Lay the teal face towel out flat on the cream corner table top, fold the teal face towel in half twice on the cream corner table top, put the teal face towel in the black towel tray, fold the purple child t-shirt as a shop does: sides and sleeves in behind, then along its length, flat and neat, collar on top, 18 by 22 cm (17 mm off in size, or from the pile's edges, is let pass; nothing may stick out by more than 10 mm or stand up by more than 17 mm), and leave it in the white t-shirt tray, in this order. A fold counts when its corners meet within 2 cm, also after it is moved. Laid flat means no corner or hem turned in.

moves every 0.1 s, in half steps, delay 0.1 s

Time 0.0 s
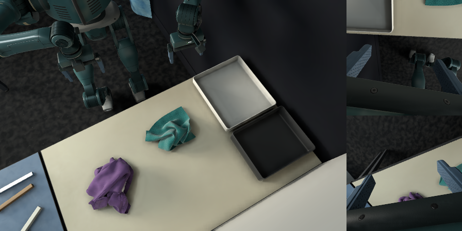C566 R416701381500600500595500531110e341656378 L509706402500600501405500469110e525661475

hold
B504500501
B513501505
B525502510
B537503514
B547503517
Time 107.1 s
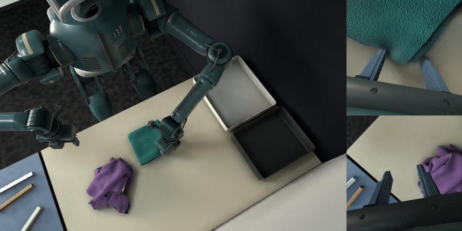C566 R401721320500600500600500505044e326669325 L490760326495600495570507571061e537683386

L498482493506500492500
L497488495
L498496499
hold
hold
hold
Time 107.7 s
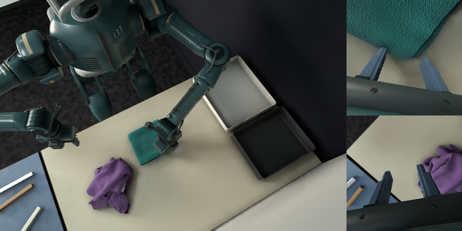C566 R401721320500600500600500505044e326669325 L490757325499600498570502572061e534681383

hold
L501500498
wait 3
L498500499500498500503
L497502497501496498508
L495502496501494498500
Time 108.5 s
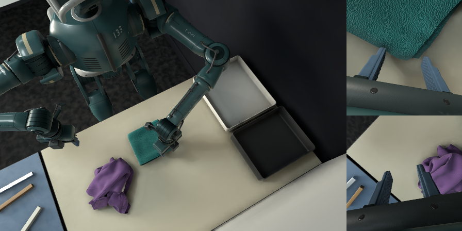C566 R401721320500600500600500505044e326669325 L490757324499600498569502572067e534681383

L493502496501494498500
L493506496503492500500
L493512496
L496512499500496500500
L498510499
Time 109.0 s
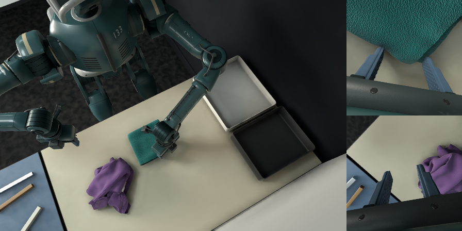C566 R401721320500600500600500505044e326669325 L488759323500600500565500576069e532682381

L500506500
hold
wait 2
L500502500
L500504500
L500504500
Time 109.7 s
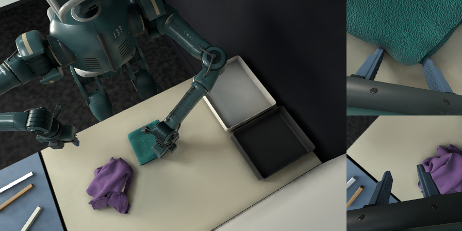C566 R401721320500600500600500505044e326669325 L488760323500600500564500577069e532683381

L500504500
hold
hold
L500502500
L500504500500500500496
hold
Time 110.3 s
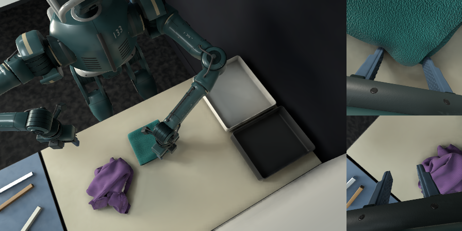C566 R401721320500600500600500505044e326669325 L488761323500600500564500577069e532684380

hold
hold
L502502501500500500496
hold
hold
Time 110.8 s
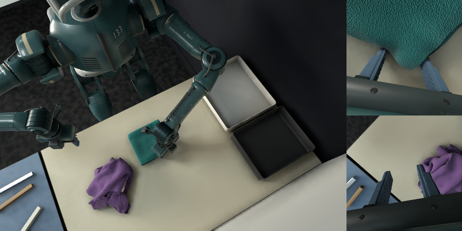C566 R401721320500600500600500505044e326669325 L488761323500600499564501577061e532684381

L500504500
L500504500501500498495
hold
hold
hold
L502502501500500500496
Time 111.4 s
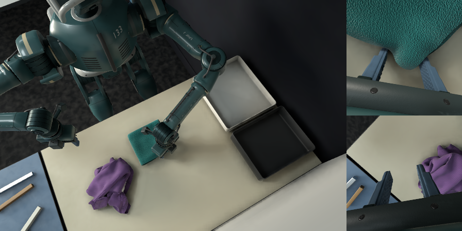C566 R401721320500600500600500505044e326669325 L488761323500600500564500577057e532684380

hold
L500504500500500500496
hold
L500502500
hold
hold
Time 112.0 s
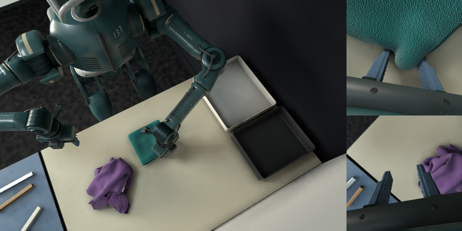C566 R401721320500600500600500505044e326669325 L488761323500600500564500577049e532684380

hold
L500504500500500500508
L500504500500500500515
hold
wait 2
L502504501500500500507
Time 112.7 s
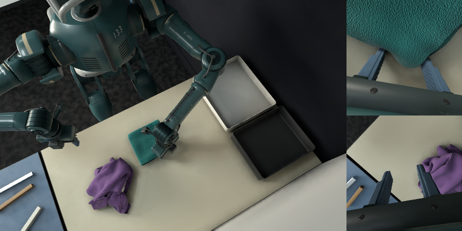C566 R401721320500600500600500505044e326669325 L488762323500600500564500577064e532684380

hold
L502502501
L500494500
L500486500500498500497
L500474500500496500500
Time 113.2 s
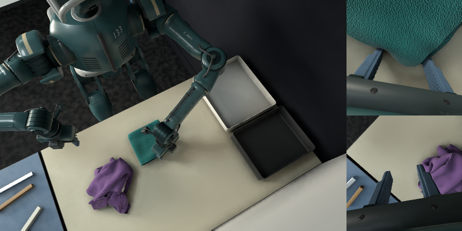C566 R401721320500600500600500505044e326669325 L488761324500600500564500577071e532684380

L497464503499492502500
L495470506499488502500
L491482511498486499496
L484482513497480497500
L482476516494472498496
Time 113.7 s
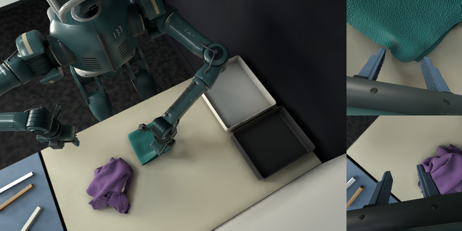C566 R401721320500600500600500505044e326669325 L486754325501600499556501583064e533680382

L479476519494470498500
L478478521494470498497
L479484519493470499500e498484499
Re500498500 L479488519493470499496e499484502
L478494521493470499500
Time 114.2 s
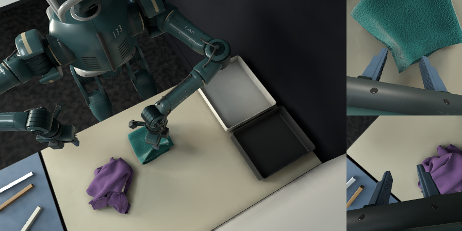C566 R401720320500600500600500505044e326668325 L480748330504600493530506595053e534676382

L475498521493470499497
L476498519492470501500
L478502521492470501497
L476502519492470501500
L476502519492472501497
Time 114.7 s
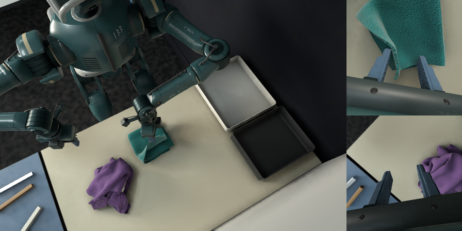C566 R401721320500600500600500505044e326669325 L474747336507599486501514599047e533675382

L475502521492472501500
L475504521492470501500
L475504521490470502500
L475506521489472501495
L475506521489472501500e484504484
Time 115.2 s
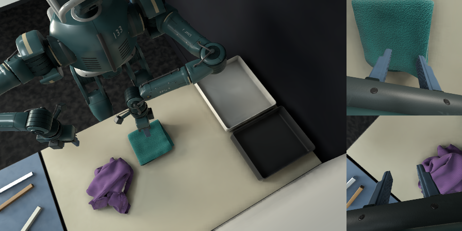C566 R401721320500600500600500505044e326669325 L467748342511597479474523594040e530677379

L476508519490472502500e480506483
L480508515492478504500
L485506511495484503500
L492502506
hold
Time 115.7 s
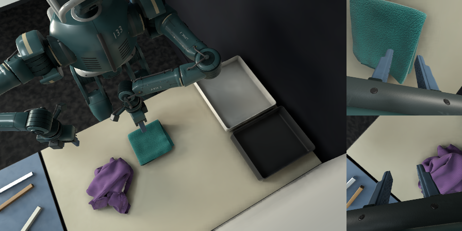C566 R401721320500600500600500505044e326669325 L462750346513596474455529584039e526679375

L500500500500500500500
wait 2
L500510500
L501520498
L503532497
L504540498
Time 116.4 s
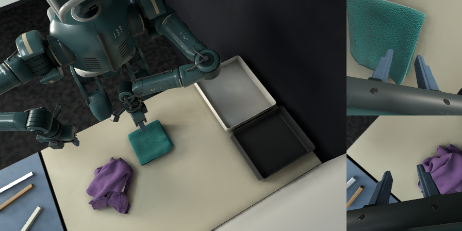C566 R401721320500600500600500505044e326669325 L462752346513596474455529584039e526680375

L503536500498500499500
L500526500
L500512500
hold
hold
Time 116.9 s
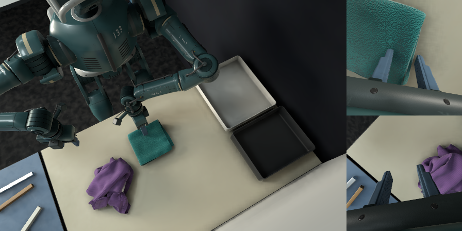C566 R401721320500600500600500505044e326669325 L462760346514595474455530584039e525685375

L501502498
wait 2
L500502500
hold
L500502500
L501502498
L501504498
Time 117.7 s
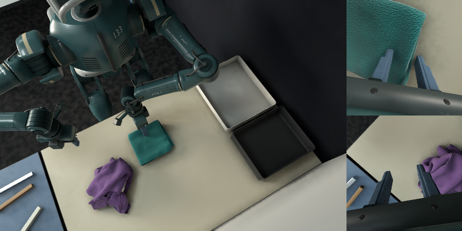C566 R401721320500600500600500505044e326669325 L462760345514595474455530584039e525685375

L500502500500500500494
L500502500
hold
hold
hold
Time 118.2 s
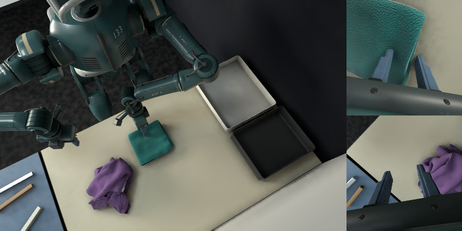C566 R401721320500600500600500505044e326669325 L462760345514595474455530584039e525686375

L500504500
hold
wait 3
L500504500502500501492
hold
L500502500
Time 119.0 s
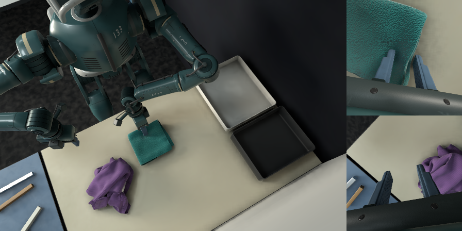C566 R401721320500600500600500505044e326669325 L462761345514595473455530584033e525686375

hold
L500504500500500500494
hold
hold
hold
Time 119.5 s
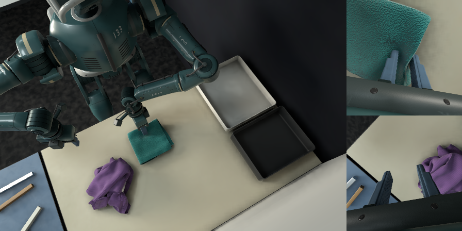C566 R401721320500600500600500505044e326669325 L463761345514595473455530584022e525686375

L500502503503500500494
hold
L500506500
hold
L499504502500500500493
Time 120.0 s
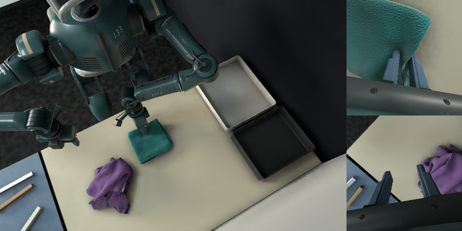C566 R401721320500600500600500505044e326669325 L463761345514595474455530584017e525686375

hold
hold
L500504503502500501500
L499504502502500501494
hold
hold
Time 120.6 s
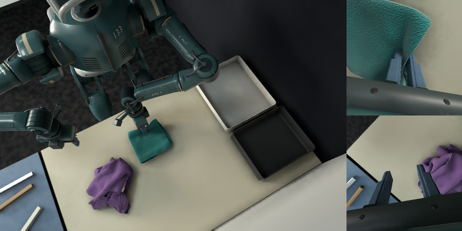C566 R401721320500600500600500505044e326669325 L463760345514595473455530584011e525686375

L500504503
L500504503502500501494
hold
L499506502502500501495
L499504502502500501495
L500504503500500500495
hold
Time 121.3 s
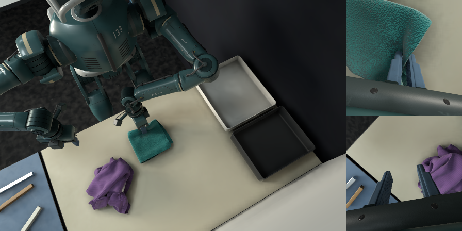C566 R401721320500600500600500505044e326669325 L462760345514595473455530584009e525686375

L500506503503500500500
hold
hold
L503492500503500503500
L507478495506500502500
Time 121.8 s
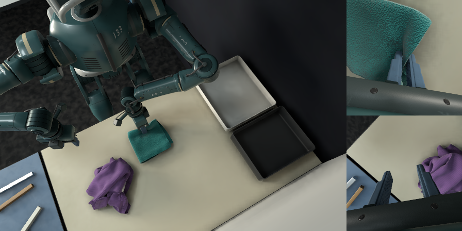C566 R401721320500600500600500505044e326669325 L463760345514595473455530584009e525686375

L513464487506500502500
L517450483507500504500
L521446481507500504500
L523448478507500504500
L526450478507500504500
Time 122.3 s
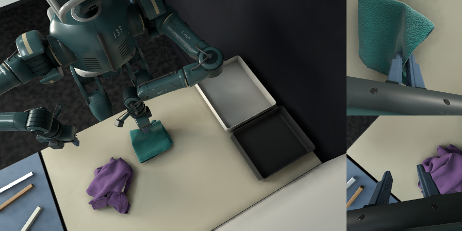C566 R401721320500600500600500505044e326669325 L466750342511597479454523586009e529679378

L528450479506500505500
L529454477506500505500
L532456474506500502500
L536460472506500502500
L540464473506500502500
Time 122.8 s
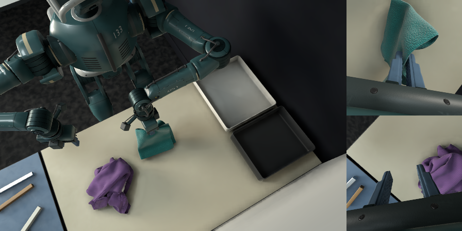C566 R401721320500600500600500505044e326669325 L474736335507599486454516587009e534673382

L543468473507500504500
L544470472506498502500e507482511
L547474471506500502500
L546478473
L549480473503500503500
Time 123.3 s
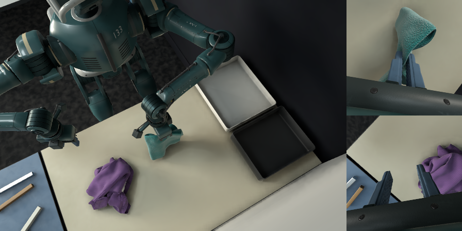C566 R401721320500600500600500505044e326669325 L486728328505600492453509588008e536669386

L551480472503498503500
L554484472504498501500
L550488474504500501500
L541494479
L530496486
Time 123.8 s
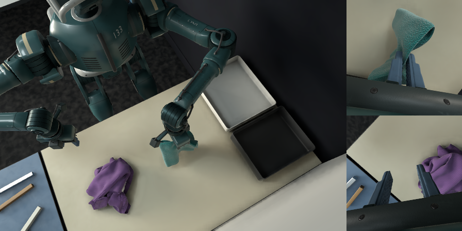C566 R401721320500600500600500505044e326669325 L500723320503600496453505588008e537669387

L516498493500500500500
hold
hold
hold
hold
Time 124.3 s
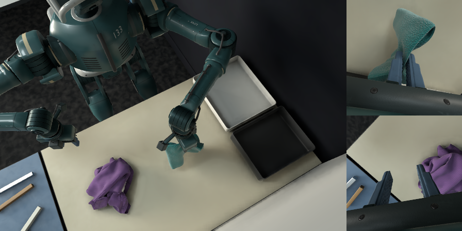C566 R401721320500600500600500505044e326669325 L504723318502600496453505588008e537669387

hold
hold
hold
hold
hold
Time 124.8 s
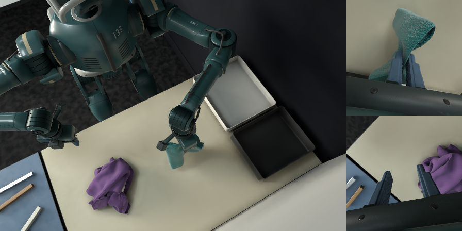C566 R401721320500600500600500505044e326669325 L504723318503600496453505588008e537669387

hold
hold
hold
hold
hold
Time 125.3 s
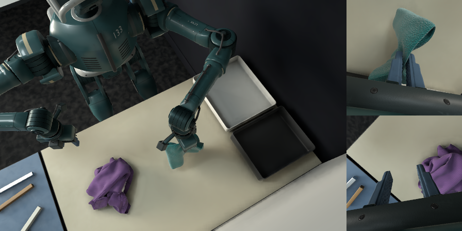C566 R401721320500600500600500505044e326669325 L504723318503600496453505588008e537669387

hold
hold
hold
hold
hold
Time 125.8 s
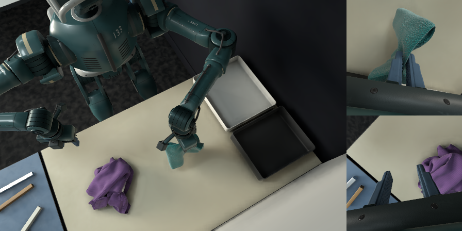C566 R401721320500600500600500505044e326669325 L504723318503600496453505588008e537669387

hold
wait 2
L496506507
L490514515496500499500
L486522527494502498500
L482526534493502496500e516502521
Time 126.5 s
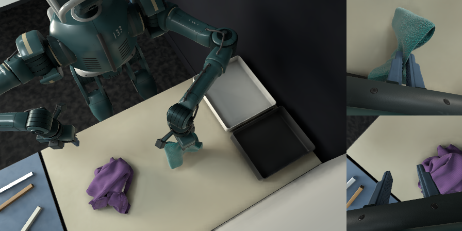C566 R401721320500600500600500505044e326669325 L503725320503600493453507588008e539670389

L481528536491500495500
L481528536491500495500
L481530536491500495500
L481530536491500495500
L482530534489500494500
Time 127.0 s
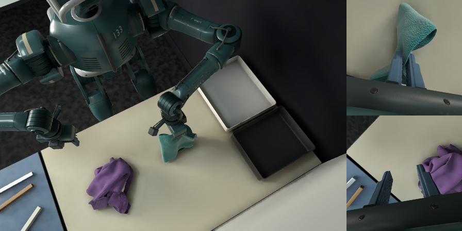C566 R401721320500600500600500505044e326669325 L498732329508599486454516587008e543672394

L483532533489500494500
L483536533491500495500
L483536530490500497500
L484536528489500494500
L486536530489500494500e500510500
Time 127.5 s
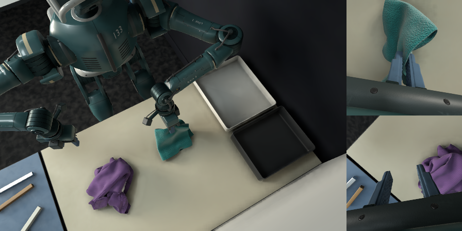C566 R401721320500600500600500505044e326669325 L493742339513596475455528585008e545676397

L486536530489500494500e501516498
L484536531491500495500e500520497
L484538531491500495500e495526496
L484534528489500494500
L483534530491500495500
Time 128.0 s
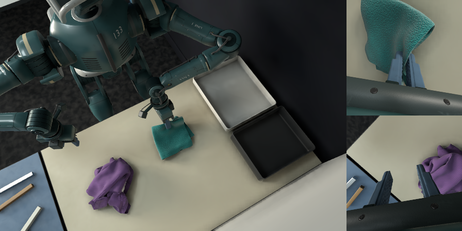C566 R401720320500600500600500505044e326669325 L489752348518592466457538582008e545681397

L483534530493500496500
L485528524494500498500
L490520518
hold
L499504504500500500500
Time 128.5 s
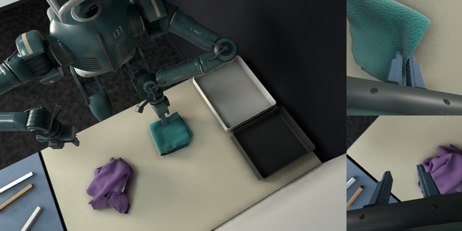C566 R401721320500600500600500506044e326669325 L485759354520590461458544579009e543689395

hold
hold
L502504501504500501511
L502504501509500502523
L502502501510500503500
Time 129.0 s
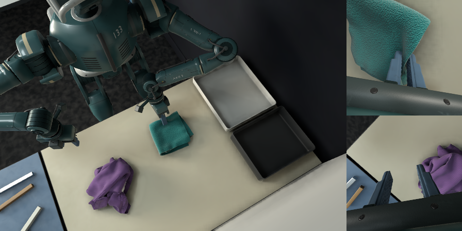C566 R401721320500600500600500505044e326669325 L485759354520590461458544579011e543689395

L500496500511500506520
L500490503515500507500
L499480504516500508500
L499466507518500510500
L502458510518500510500
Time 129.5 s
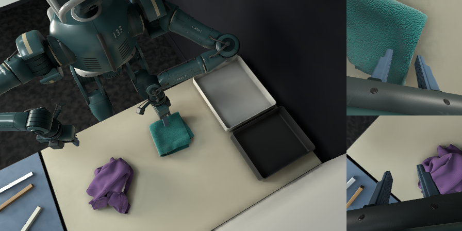C566 R401721320500600500600500505044e326669325 L485756355514596474455529585040e545686397

L504462511515500507500
L507468511511500506500
Re500502500 L516468516512500507500e514472524
L526464522515498507497
L536470525515500507500
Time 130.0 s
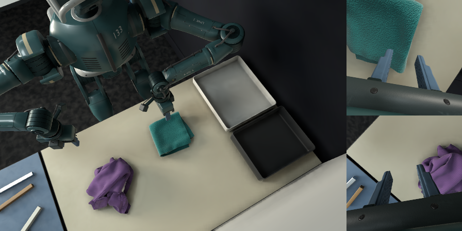C566 R401721320500600500600500506044e326669325 L488746359507599488454514587040e548678402

L542482524512500507500
L539492519509500505500
L528496513
L513498506
hold
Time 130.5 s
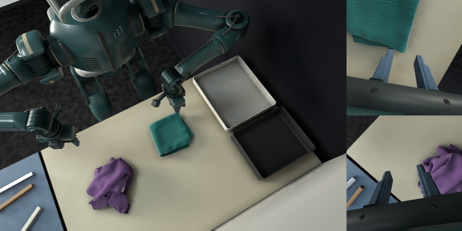C566 R401721320500600500600500505044e326669325 L497742364502600496453505588037e552676414

L500500500
hold
L500502500
L503512500502500501500
L503524500
L504536498503500503500
L507544498
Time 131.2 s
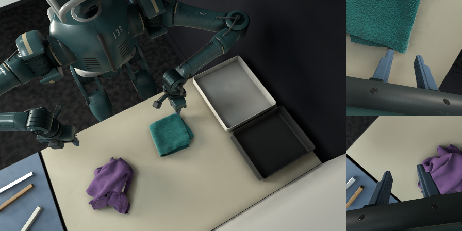C566 R401721320500600500600500505044e326669325 L498746364502600497453504588037e553677414

L507548498504498501500
L507548498503498503500
L506540499503500503500
L504528498
L501514498
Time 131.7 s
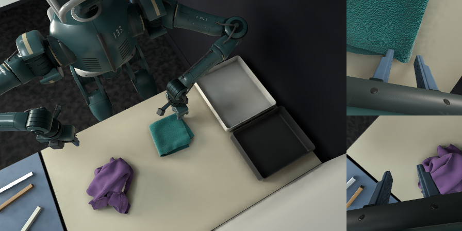C566 R401721320500600500600500506044e326669325 L499758364500600500453500588037e552683414

hold
hold
L500500500500500500491
hold
hold
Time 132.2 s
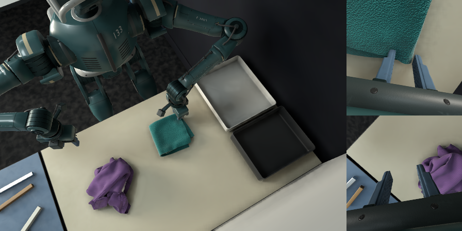C566 R401721320500600500600500505044e326669325 L499759364500600500453500588028e552684413

hold
L500500500500500500490
L500500500500500500490
hold
hold
L502500501500500500491
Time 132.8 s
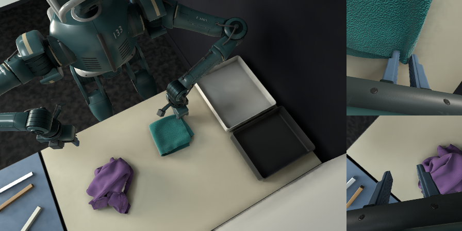C566 R401721320500600500600500505044e326669325 L499759364500600500453500588018e552684413

L502500501500500500491
hold
hold
L498502499500500500495
L500502500500500500495
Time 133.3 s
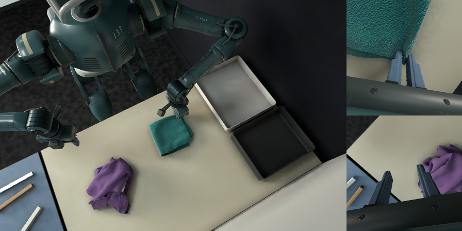C566 R401721320500600500600500505044e326669325 L500759364500600500453500588006e552684414

L500500500
hold
hold
L500500500500500500490
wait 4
R511500506500506500500 L502488494500506500500
R523500513500512500500 L502474488500514500500e499480494
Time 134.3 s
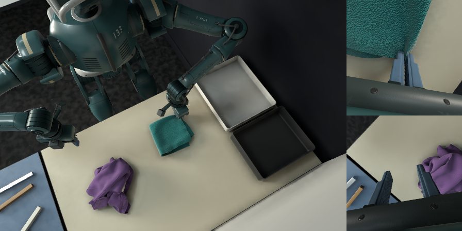C566 R401721320500600500600500505044e326669325 L499759364500600500453500588004e552684414

R535502521500516500500 L504460483500522500500e498472490
R545504524500522500500 L505450478500530500500
R549504525500524500500 L505448475500532500500
R549504525500524500497 L506454474500532500500
R550506528500524500500 L505462473500532500500
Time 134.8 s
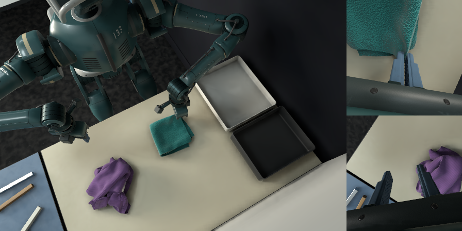C566 R411721325500600500599500488044e336665318 L501748359500600500473500596004e552678412

R548506527500524500500 L506470471500532500500
R546508525501524498500 L506474471500532500500
R546510525500524497497e555480483 L506474468500534500500
R545512527498524499500e560482484 L506478468500532500500
R545512527498524499500 L507480467500532500500
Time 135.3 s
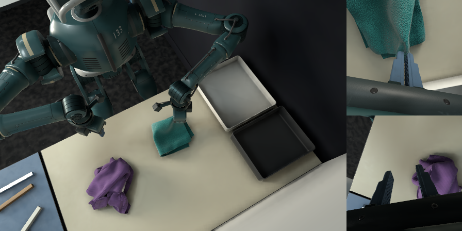C566 R424723332500600500594500466041e353661311 L502739351500600501504499600004e550674408

R545514527498524499500 L508482468502532501500
R547516528498524499500 L508482465502532501500
R548518530500524497500 L507484464502532501500
R548516527498524496497 L507486467502532501500e488492477
R551516529497524497500 L506490468502532501500e488488480
